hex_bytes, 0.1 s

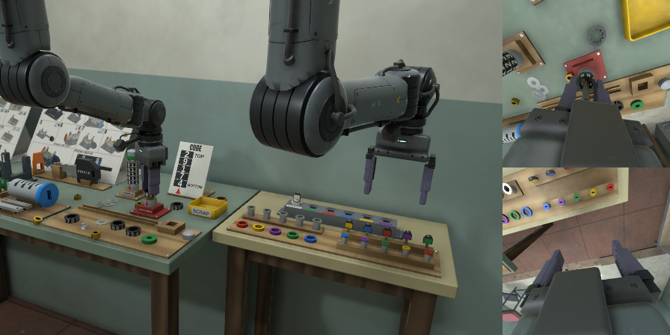R 300 251 754, 0 100 0, 90 0 -43, 94. L -259 371 1048, 0 100 0, 60 0 -80, 34. Base. Camera 1244, 1 27 96, 100 -5 0

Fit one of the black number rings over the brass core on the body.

80080080080080080000080080080C800800800FFF800800800
